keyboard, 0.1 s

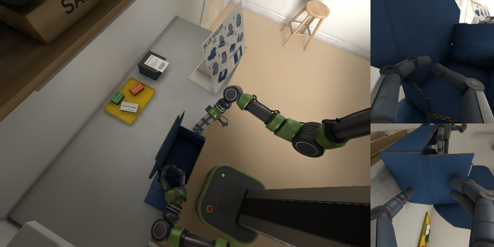R 123 736 271, -70 20 -69, -9 -98 -19, 61, tips 0 -40 145, 12 38 146, -12 38 146. L 5 742 104, -22 2 97, 97 12 22, 13, tips 0 8 139, 12 -11 143, -12 -32 145. Base. Camera 1617, 8 92 38, 100 -9 0

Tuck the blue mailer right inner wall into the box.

R> a2 r1 s4 i4 l1 x1 L> z17 thumb 0 2 0 index 0 -3 0 middle 0 -2 0
